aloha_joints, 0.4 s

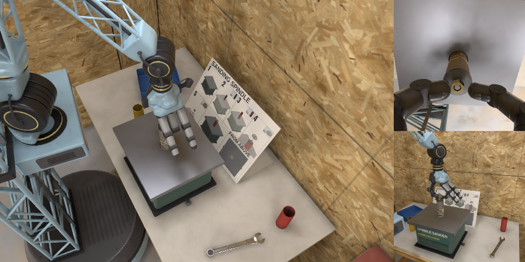R joints 22 2 2 137 0 41 60, 430 -140 324, 0 0 -100, 16 -99 0, 22, tips 0 -24 158, 30 125 157, 0 22 160, -30 125 157. Torso joints 506. Camera 265 -768 1183, 23 53 -81, 93 -37 2
[0.390, 0.039, 0.027, 2.393, 0.000, 0.709, 1.046, 0.15, 0.000, -0.024, 0.158, 0.030, 0.125, 0.157, 0.000, 0.022, 0.160, -0.030, 0.125, 0.157, 0.506]

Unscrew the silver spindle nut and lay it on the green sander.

[0.363, 0.036, -0.002, 2.398, 0.003, 0.707, 1.706, 0.15, 0.000, -0.024, 0.158, 0.030, 0.124, 0.157, 0.000, 0.022, 0.160, -0.030, 0.125, 0.157, 0.506]
